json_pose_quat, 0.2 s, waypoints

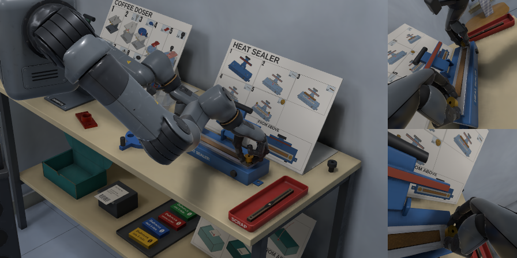R 592 -117 70, -1 -1 -100, 96 -27 0, 17, tips 17 30 123, 25 65 124, 6 62 122, -13 40 64. L 504 98 72, 0 -1 -100, -83 56 -1, 17, tips 17 -32 122, 25 -64 124, 6 -66 124, -13 -40 64. Base. Camera -170 -1378 1001, 37 79 -50, 91 -41 2
{"right": {"position": [0.592, -0.117, 0.070], "rotation": [0.001, 0.798, 0.603, -0.005], "gripper": 0.017, "thumb": [0.017, 0.030, 0.123], "index": [0.025, 0.065, 0.124], "middle": [0.006, 0.062, 0.122], "ring": [-0.013, 0.040, 0.064]}, "left": {"position": [0.504, 0.098, 0.072], "rotation": [0.001, 0.470, -0.883, 0.006], "gripper": 0.017, "thumb": [0.017, -0.032, 0.122], "index": [0.025, -0.064, 0.124], "middle": [0.006, -0.066, 0.124], "ring": [-0.013, -0.040, 0.064]}, "base": [0.000, 0.000, 0.000]}

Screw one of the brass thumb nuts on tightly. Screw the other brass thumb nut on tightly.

{"right": {"position": [0.595, -0.118, 0.071], "rotation": [0.005, 0.884, 0.467, -0.004], "gripper": 0.001, "thumb": [0.019, 0.050, 0.116], "index": [0.024, 0.055, 0.121], "middle": [0.006, 0.056, 0.120], "ring": [-0.013, 0.040, 0.061]}, "left": {"position": [0.505, 0.097, 0.071], "rotation": [0.002, 0.324, -0.946, 0.006], "gripper": 0.001, "thumb": [0.018, -0.042, 0.119], "index": [0.024, -0.057, 0.123], "middle": [0.006, -0.059, 0.122], "ring": [-0.013, -0.040, 0.061]}}
